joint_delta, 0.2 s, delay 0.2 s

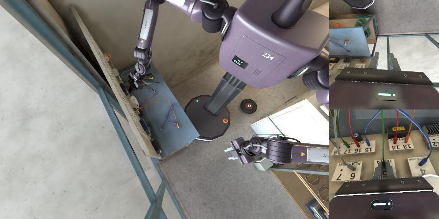R joints 73 91 -113 108 -18 -28 112, 443 -484 215, 54 -21 -82, 36 93 -1, 11. L joints 62 66 -77 126 -70 -24 114, 405 198 284, 26 -14 -96, 48 88 0, 30. Torso joints 937. Base. Camera 621 -10 1125, -22 -23 -95, -63 77 -4

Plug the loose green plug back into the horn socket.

R501489503485505503502489 L501497500496499501500500
